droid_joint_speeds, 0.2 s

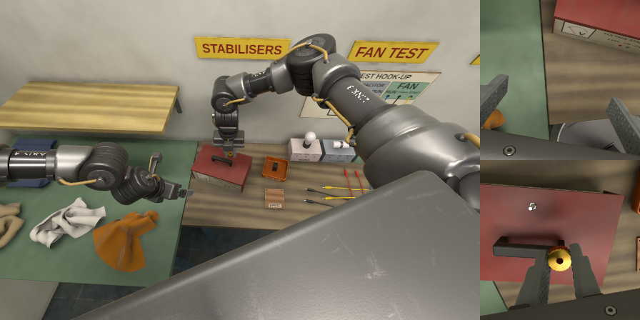R joints 85 15 -115 81 -64 0 0, 545 -153 160, -1 -1 -100, -39 -92 1, 23. L joints 86 21 -119 117 -46 -36 -45, 463 81 188, 32 -28 -90, -65 -76 0, 110. Torso joints 908. Base. Head -22 56. Camera 116 -25 791, 51 -20 -83, -37 -93 0

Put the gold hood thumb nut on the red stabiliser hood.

[-0.07, -0.31, -0.08, -0.90, 0.05, 0.36, -0.49, 1.00, 0.00, 0.09, -0.02, 0.10, 0.00, -0.05, -0.02, 0.00, 0.000, 0.000, 0.000, 0.00, 0.00, 0.00]
